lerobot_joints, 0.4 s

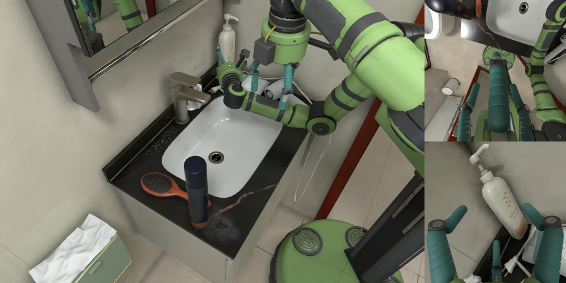R joints 12 10 26 87 97 70 77, 379 -633 150, -12 -99 1, -99 12 0, 102. L joints 120 -12 -86 61 -63 102 -103, 403 -136 386, -1 0 -100, -1 -100 0, 73. Torso joints 763. Camera 629 317 791, -13 -65 -75, -98 22 -1
{"right_j1.pos": 12.5, "right_j2.pos": 9.9, "right_j3.pos": 26.4, "right_j4.pos": 86.5, "right_j5.pos": 97.4, "right_j6.pos": 69.8, "right_j7.pos": 77.1, "right_grip.pos": 100, "left_j1.pos": 119.7, "left_j2.pos": -12.2, "left_j3.pos": -85.5, "left_j4.pos": 61.1, "left_j5.pos": -62.9, "left_j6.pos": 101.7, "left_j7.pos": -103.5, "left_grip.pos": 72, "t1.pos": 763.1}

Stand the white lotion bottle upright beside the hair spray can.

{"right_j1.pos": 14.3, "right_j2.pos": 17.1, "right_j3.pos": 30.5, "right_j4.pos": 75.4, "right_j5.pos": 99.9, "right_j6.pos": 63.6, "right_j7.pos": 82.8, "right_grip.pos": 100, "left_j1.pos": 119.7, "left_j2.pos": -12.1, "left_j3.pos": -85.5, "left_j4.pos": 61.2, "left_j5.pos": -62.9, "left_j6.pos": 101.7, "left_j7.pos": -103.4, "left_grip.pos": 72, "t1.pos": 763.1}
